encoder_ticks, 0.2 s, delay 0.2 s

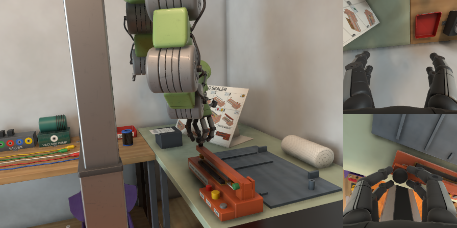R joints -63 -18 62 63 130 135 -100, 262 155 131, 0 0 -100, 39 -92 0, 29, tips 18 -22 147, 18 23 146, -18 22 147, -18 -22 146. L joints 80 22 60 39 130 135 43, 184 770 329, 5 25 -97, -99 12 -2, 126, tips 18 74 147, 18 -74 147, -18 -74 147, -18 74 147. Torso joints 822. Base. Camera -116 -852 472, 25 94 -22, 96 -27 -6
1336,1847,2748,2759,3524,3583,905,29,18,-22,147,18,23,146,-18,22,147,-18,-22,146,2955,2299,2736,2487,3526,3581,2538,126,18,74,147,18,-74,147,-18,-74,147,-18,74,147,822,0,0,2048

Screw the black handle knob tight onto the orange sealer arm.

1334,1839,2774,2732,3531,3570,893,25,18,-19,147,18,21,146,-18,19,147,-18,-20,146,2955,2300,2736,2487,3526,3580,2538,126,18,74,147,18,-74,147,-18,-74,147,-18,74,147,822,0,0,2048
